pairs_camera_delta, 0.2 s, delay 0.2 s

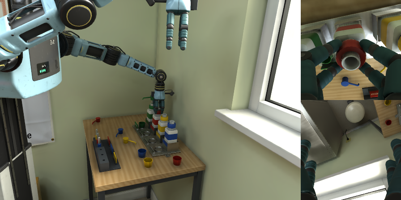R 73 -165 651, -4 95 31, 7 -30 95, 112, tips 19 -66 131, 19 66 131, -19 66 131, -19 -66 131. L 48 67 1376, -5 95 31, 14 31 -94, 24, tips 19 19 130, 19 -20 130, -19 -18 130, -19 18 130. Base. Camera 642, 4 -95 -31

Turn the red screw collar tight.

R: position x=+0 y=+0 z=+0 rotation rx=+0.1 ry=+0.0 rz=-0.1 | L: position x=+0 y=+0 z=+0 rotation rx=-2.5 ry=+54.5 rz=+17.5 grip=-15 thumb thumb_x=-1 thumb_y=-10 thumb_z=-3 index index_x=+0 index_y=+17 index_z=-6 middle middle_x=+0 middle_y=+14 middle_z=-5 ring ring_x=+0 ring_y=-16 ring_z=-6 | base forward=+0 left=+0 turn_left=+0.0
